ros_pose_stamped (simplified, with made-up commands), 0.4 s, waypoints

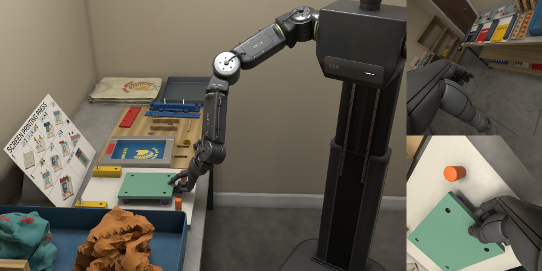R 566 -422 71, 52 -81 -25, -24 14 -96, 6, tips 13 44 101, 20 64 105, 6 62 106, -8 36 47, -18 35 43. L 502 286 492, 0 0 -100, -100 0 0, 81, tips 13 10 103, 18 -89 104, 3 -90 105, -11 -90 102, -24 -88 86. Base. Camera 1524 448 962, -70 -53 -48, -59 80 -2
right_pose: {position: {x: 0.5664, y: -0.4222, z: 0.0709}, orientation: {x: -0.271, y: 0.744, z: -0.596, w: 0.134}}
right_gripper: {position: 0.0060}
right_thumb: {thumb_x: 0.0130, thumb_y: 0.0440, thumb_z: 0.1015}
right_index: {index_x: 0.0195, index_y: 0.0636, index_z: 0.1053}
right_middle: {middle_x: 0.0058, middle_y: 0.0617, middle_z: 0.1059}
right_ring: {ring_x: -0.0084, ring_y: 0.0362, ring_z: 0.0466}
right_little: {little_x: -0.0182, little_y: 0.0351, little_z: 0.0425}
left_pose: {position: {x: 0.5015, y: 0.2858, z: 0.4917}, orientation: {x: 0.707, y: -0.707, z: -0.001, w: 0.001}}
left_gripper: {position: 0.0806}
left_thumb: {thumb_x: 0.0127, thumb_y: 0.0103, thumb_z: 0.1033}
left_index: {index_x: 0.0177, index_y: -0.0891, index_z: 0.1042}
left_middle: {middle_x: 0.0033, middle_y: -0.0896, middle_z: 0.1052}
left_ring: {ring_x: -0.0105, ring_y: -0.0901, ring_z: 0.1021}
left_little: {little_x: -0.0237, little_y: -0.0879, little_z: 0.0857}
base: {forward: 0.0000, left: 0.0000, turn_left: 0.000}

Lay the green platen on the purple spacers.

right_pose: {position: {x: 0.5670, y: -0.4228, z: 0.0661}, orientation: {x: -0.278, y: 0.776, z: -0.554, w: 0.120}}
right_gripper: {position: 0.0000}
right_thumb: {thumb_x: 0.0140, thumb_y: 0.0602, thumb_z: 0.0924}
right_index: {index_x: 0.0187, index_y: 0.0523, index_z: 0.1032}
right_middle: {middle_x: 0.0048, middle_y: 0.0479, middle_z: 0.1009}
right_ring: {ring_x: -0.0086, ring_y: 0.0360, ring_z: 0.0467}
right_little: {little_x: -0.0175, little_y: 0.0341, little_z: 0.0433}
left_pose: {position: {x: 0.5016, y: 0.2852, z: 0.4918}, orientation: {x: 0.707, y: -0.707, z: -0.001, w: 0.000}}
base: {forward: -0.0003, left: 0.0000, turn_left: 0.000}
